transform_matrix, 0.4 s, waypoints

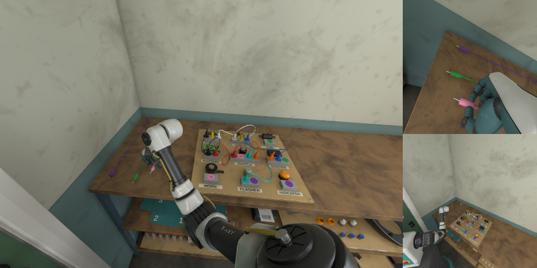R 546 -216 43, -13 -1 -99, 89 44 -12, 1, tips 18 35 106, 19 56 108, 7 45 62, -10 43 56, -22 42 51. Base. Head -41 34. Camera 91 -61 561, 59 -54 -60, -65 -76 4
matrix: -0.438 0.889 -0.133 0.546 0.898 0.440 -0.011 -0.216 0.049 -0.125 -0.991 0.043; gripper: 0.001; thumb: 0.018 0.035 0.106; index: 0.019 0.056 0.108; middle: 0.007 0.045 0.062; ring: -0.010 0.043 0.056; little: -0.022 0.042 0.051
base: 0.000 0.000 0.000
head: -0.712 0.588

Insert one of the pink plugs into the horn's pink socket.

matrix: -0.204 0.975 -0.084 0.522 0.970 0.190 -0.152 -0.251 -0.132 -0.113 -0.985 0.062; gripper: 0.000; thumb: 0.019 0.046 0.099; index: 0.022 0.043 0.100; middle: 0.007 0.045 0.063; ring: -0.011 0.042 0.056; little: -0.021 0.041 0.051
